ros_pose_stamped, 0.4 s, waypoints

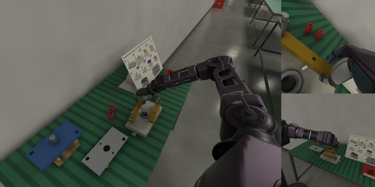R 441 -420 880, 0 0 -100, 100 7 0, 24, tips 12 21 104, 19 58 105, 5 58 105, -8 34 51, -18 33 46. Base. Camera 226 103 1493, 28 -67 -69, -90 -43 5
pose: {position: {x: 0.4410, y: -0.4197, z: 0.8802}, orientation: {x: 0.684, y: 0.730, z: 0.001, w: 0.000}}
gripper: {position: 0.0244}
thumb: {thumb_x: 0.0125, thumb_y: 0.0210, thumb_z: 0.1041}
index: {index_x: 0.0195, index_y: 0.0581, index_z: 0.1051}
middle: {middle_x: 0.0047, middle_y: 0.0580, middle_z: 0.1049}
ring: {ring_x: -0.0080, ring_y: 0.0336, ring_z: 0.0514}
little: {little_x: -0.0176, little_y: 0.0330, little_z: 0.0460}
base: {forward: 0.0000, left: 0.0000, turn_left: 0.000}

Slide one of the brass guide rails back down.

pose: {position: {x: 0.4362, y: -0.4203, z: 0.8807}, orientation: {x: 0.697, y: 0.717, z: 0.001, w: 0.000}}
gripper: {position: 0.0098}
thumb: {thumb_x: 0.0154, thumb_y: 0.0460, thumb_z: 0.0951}
index: {index_x: 0.0179, index_y: 0.0447, index_z: 0.1012}
middle: {middle_x: 0.0044, middle_y: 0.0448, middle_z: 0.1000}
ring: {ring_x: -0.0080, ring_y: 0.0336, ring_z: 0.0498}
little: {little_x: -0.0175, little_y: 0.0334, little_z: 0.0443}
